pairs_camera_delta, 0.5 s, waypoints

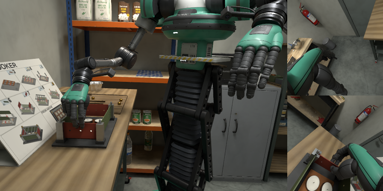R -209 94 654, -3 99 14, 0 14 -99, 5, tips 15 38 124, 23 58 125, 6 58 125, -10 42 56, -22 42 51. L 217 -18 427, -2 97 24, 66 -16 73, 96, tips 15 12 123, 21 -106 124, 4 -106 125, -13 -107 122, -28 -104 102. Base. Camera 1191, 3 -97 -24

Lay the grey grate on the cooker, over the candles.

R: position x=+0 y=+0 z=+0 grip=+12 thumb thumb_x=+0 thumb_y=-7 thumb_z=+0 index index_x=+0 index_y=+6 index_z=+1 middle middle_x=+0 middle_y=+5 middle_z=+1 ring ring_x=+0 ring_y=-2 ring_z=+8 little little_x=+1 little_y=-3 little_z=+6 | L: position x=+0 y=+0 z=+0 rotation rx=+0.3 ry=-0.6 rz=+0.3 | base forward=+0 left=+0 turn_left=+0.0
